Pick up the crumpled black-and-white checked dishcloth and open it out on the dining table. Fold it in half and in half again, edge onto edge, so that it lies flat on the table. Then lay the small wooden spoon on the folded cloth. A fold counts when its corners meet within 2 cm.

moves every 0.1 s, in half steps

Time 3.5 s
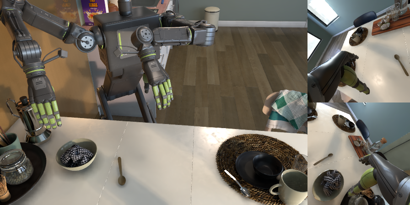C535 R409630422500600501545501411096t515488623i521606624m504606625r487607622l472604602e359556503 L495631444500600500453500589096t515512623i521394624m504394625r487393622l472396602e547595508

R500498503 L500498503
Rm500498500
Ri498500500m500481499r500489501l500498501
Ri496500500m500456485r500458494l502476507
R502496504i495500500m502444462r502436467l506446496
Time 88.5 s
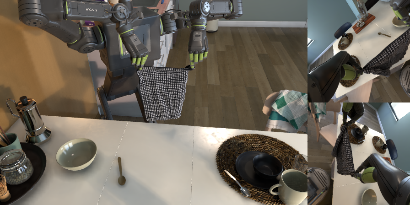C535 R479620487487598511574518435000t514539625i516553626m506545562r490543556l478542551e395555471 L536620489501600509514491599000t515458625i516445626m506455563r490457556l478459551e589585563

hold
hold
hold
hold
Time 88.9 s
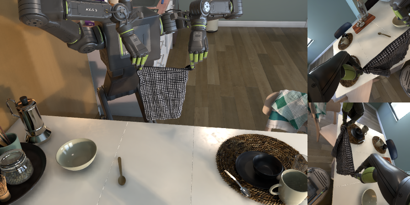C535 R479620487487598511574518435000t514539625i516553626m506545562r490543556l478542551e395555471 L536620489501600509514491599000t515458625i516445626m506455563r490457556l478459551e589585563

hold
hold
hold
hold
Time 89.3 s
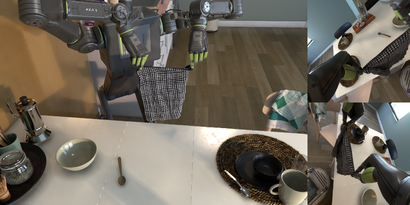C535 R479620487487598511574518435000t514539625i516553626m506545562r490543556l478542551e395555471 L536620489501600509514491599000t515458625i516445626m506455563r490457556l478459551e589585563

hold
hold
R494498482498496499500 L487498500500504500500e498490499
R491498461497490497500 L474496499497510500500e495490491
R485498440498486496500 L459496497496516502500
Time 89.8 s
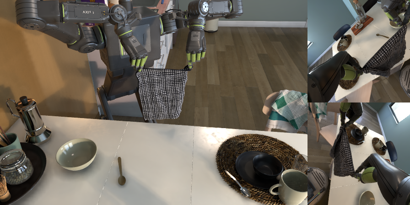C535 R478620481487599510577516439000t514539625i516553626m506545562r490543556l478542551e392558470 L533620489501600508518492598000t515458625i516445626m506455563r490457556l478459551e589584563

R482496425498482496500 L449498496496518502500
R478496417497480495500 L443498497494520501500
R480496418497480495500 L443496497494520501500
R481496419497480495500 L443496497496520502500
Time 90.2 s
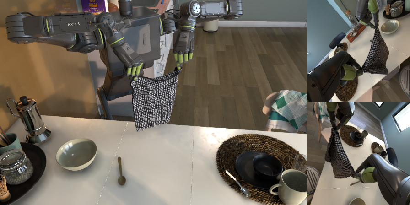C535 R474620463490599507586512451000t514539625i516553626m506545562r490543556l478542551e382569467 L521620487502600504533495594000t515458625i516445626m506455563r490457556l478459551e587584556

R483496418497478495500e469538497 L439498496496522502500
R483498418495476493500 L430500494496524502500
R484498419495476493500 L422498490496524502500e472488446
R485498425495476496500 L419498487497524503500e466488441
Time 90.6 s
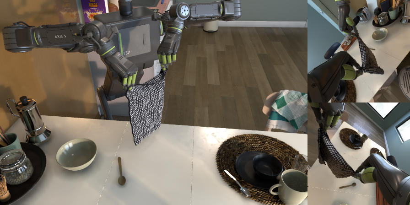C535 R471620445494600503594507466000t514539625i516553626m506545562r490543556l478542551e377577466 L505620485501600501549498587000t515458625i516445626m506455563r490457556l478459551e582582546

R487498432497478495500 L415500486499526502500e462490437
R490498440497478495500 L415500486499524502500
R491500445498478496500 L415500486499522502500
R493498452497480497500 L415500486499524502500
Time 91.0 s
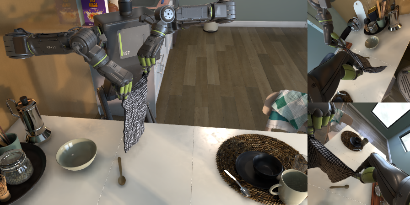C535 R468621431497600501598503481000t514539625i516553626m506545562r490543556l478542551e377582463 L486620481501600501564499577000t515458625i516445626m506455563r490457556l478459551e572580532

R496498455497480497500 L416500485499524502500
R496498458498480496500 L419500485499522502500
R495500459498482496500 L422500487499520502500
R496500468500486497500 L438500490500516500500
